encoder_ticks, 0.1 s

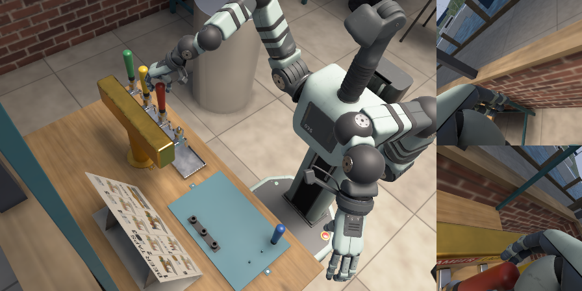R joints 170 32 12 105 61 -15 -2, 473 -409 380, 0 0 -100, 69 -72 0, 39, tips 12 13 104, 20 65 106, 5 64 106, -9 34 55. L joints 165 5 17 71 74 -47 -14, 498 303 542, 1 0 -100, -66 -75 0, 81, tips 13 10 103, 18 -89 104, 3 -89 105, -11 -90 102. Torso joints 691. Base. Camera 862 337 1237, -39 -43 -81, -80 60 7
3983,2411,2187,3247,2741,1873,2030,39,12,13,104,20,65,106,5,64,106,-9,34,55,3929,2100,2244,2851,2892,1513,1894,81,13,10,103,18,-89,104,3,-89,105,-11,-90,102,691,0,0,2048

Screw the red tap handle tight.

3989,2608,2330,3240,2841,1944,1766,38,12,14,105,20,65,106,6,64,106,-9,34,55,3931,2102,2246,2855,2892,1515,1896,81,13,10,103,18,-89,104,3,-89,105,-11,-90,102,691,0,0,2048
